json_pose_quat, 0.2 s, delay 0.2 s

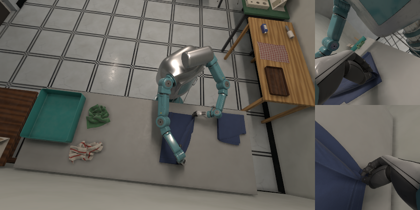R 604 -480 837, -23 -25 -94, 88 35 -31, 0, tips 17 43 122, 28 54 124, 4 57 124. L 388 -80 841, -23 -25 -94, 64 69 -34, 0, tips 13 -44 121, 21 -53 124, 5 -56 125. Base. Camera 481 -713 2195, -27 28 -92, 61 79 6
{"right": {"position": [0.604, -0.480, 0.837], "rotation": [0.028, -0.544, -0.821, 0.170], "gripper": 0.000, "thumb": [0.017, 0.043, 0.122], "index": [0.028, 0.054, 0.124], "middle": [0.004, 0.057, 0.124]}, "left": {"position": [0.388, -0.080, 0.841], "rotation": [0.062, -0.362, -0.917, 0.159], "gripper": 0.000, "thumb": [0.013, -0.044, 0.121], "index": [0.021, -0.053, 0.124], "middle": [0.005, -0.056, 0.125]}, "base": [0.000, 0.000, 0.000]}

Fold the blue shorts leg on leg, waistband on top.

{"right": {"position": [0.598, -0.485, 0.859], "rotation": [0.022, -0.553, -0.819, 0.153], "thumb": [0.019, 0.068, 0.110], "index": [0.020, 0.038, 0.117], "middle": [0.004, 0.049, 0.120]}, "left": {"position": [0.378, -0.090, 0.886], "rotation": [0.058, -0.363, -0.919, 0.144], "thumb": [0.019, -0.066, 0.110], "index": [0.020, -0.036, 0.116], "middle": [0.005, -0.045, 0.120]}}
